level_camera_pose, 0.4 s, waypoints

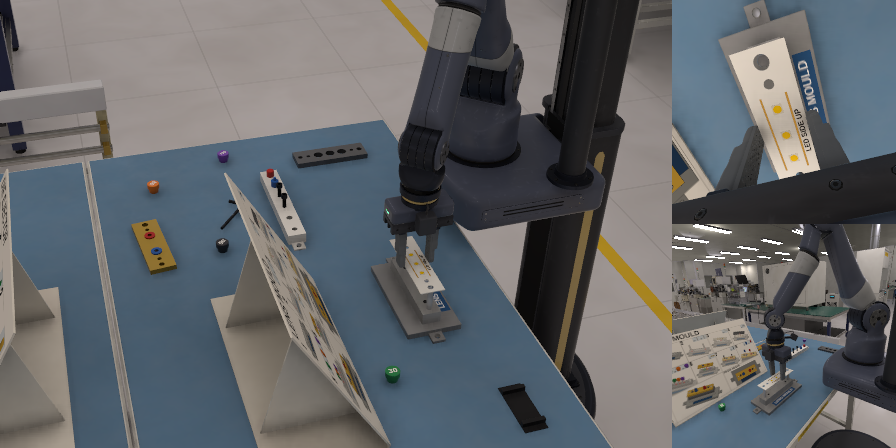R 151 1019 1331, 0 100 0, 96 0 29, 43. Base. Camera 1910, 1 58 81, 100 -1 0
R538755583500600500596500529043 B500500500

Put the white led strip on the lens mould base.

R538757583500600500596500529033
